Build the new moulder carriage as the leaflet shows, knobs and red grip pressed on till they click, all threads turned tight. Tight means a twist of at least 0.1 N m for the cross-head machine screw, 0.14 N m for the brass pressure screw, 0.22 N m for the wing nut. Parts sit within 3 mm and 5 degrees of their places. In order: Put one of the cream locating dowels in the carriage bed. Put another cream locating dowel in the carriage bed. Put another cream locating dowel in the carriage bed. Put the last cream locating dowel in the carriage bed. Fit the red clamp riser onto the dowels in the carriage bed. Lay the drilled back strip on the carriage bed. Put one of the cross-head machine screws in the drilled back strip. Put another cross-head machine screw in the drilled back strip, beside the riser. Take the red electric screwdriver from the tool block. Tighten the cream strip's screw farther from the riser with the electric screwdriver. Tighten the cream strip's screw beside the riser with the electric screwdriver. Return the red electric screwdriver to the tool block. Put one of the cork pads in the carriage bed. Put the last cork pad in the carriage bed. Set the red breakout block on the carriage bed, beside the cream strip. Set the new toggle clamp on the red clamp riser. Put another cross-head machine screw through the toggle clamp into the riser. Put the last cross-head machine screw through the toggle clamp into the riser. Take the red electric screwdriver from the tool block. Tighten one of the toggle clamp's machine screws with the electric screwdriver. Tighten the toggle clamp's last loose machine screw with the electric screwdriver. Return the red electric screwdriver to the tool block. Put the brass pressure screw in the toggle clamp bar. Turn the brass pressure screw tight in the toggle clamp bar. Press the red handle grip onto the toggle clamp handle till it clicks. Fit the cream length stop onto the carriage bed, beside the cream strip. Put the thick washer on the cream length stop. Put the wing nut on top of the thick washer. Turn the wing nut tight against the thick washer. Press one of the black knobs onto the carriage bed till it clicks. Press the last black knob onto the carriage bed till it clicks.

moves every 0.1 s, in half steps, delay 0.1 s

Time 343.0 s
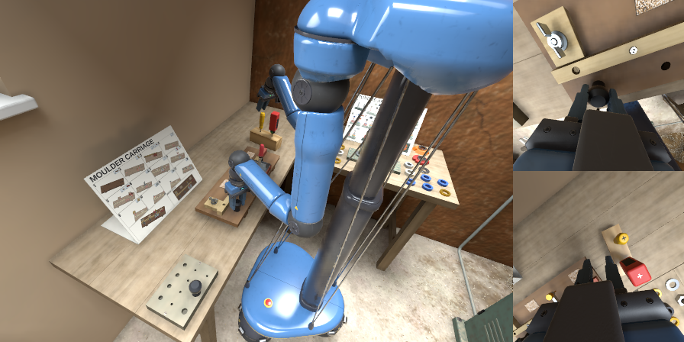C539 R518641563475593527573500568026e570631491 L497688425499600500579500561036e548632364

hold
L501494502499500498514
hold
hold
hold
hold
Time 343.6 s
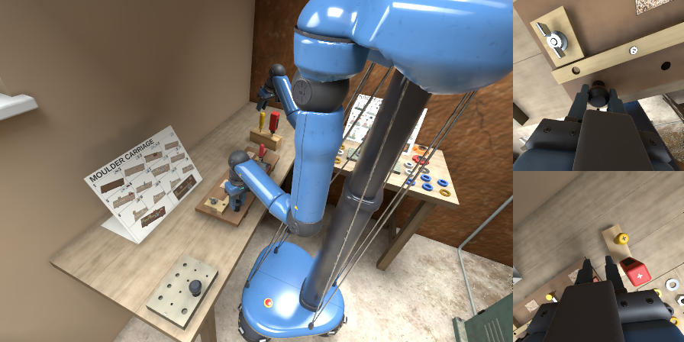C539 R518641563475593527573500568026e569631491 L497688425500600500579500561036e548632364

hold
hold
hold
hold
L500464500
L496432493500496500506
